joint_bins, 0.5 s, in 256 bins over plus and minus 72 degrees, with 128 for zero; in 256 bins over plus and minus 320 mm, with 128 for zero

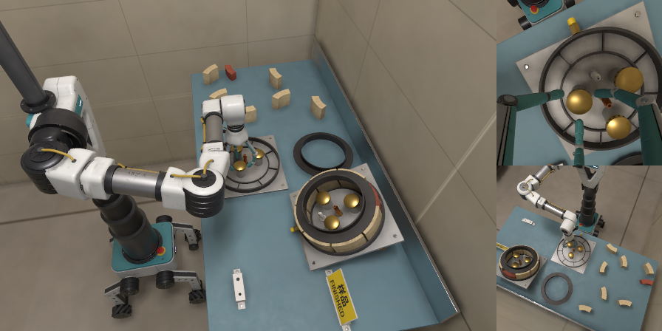R joints 86 24 -98 109 82 -82 52, 518 19 85, 0 1 -100, 82 57 1, 59, tips 0 -36 199, 31 18 199, -31 18 199. Torso joints 376. Base. Camera 448 -791 1086, 8 62 -78, 98 -18 -4

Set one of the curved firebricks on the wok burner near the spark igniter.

131 128 131 128 132 125 127 86 128 128 128 128 128 128 128 128 128 128 128 128 128
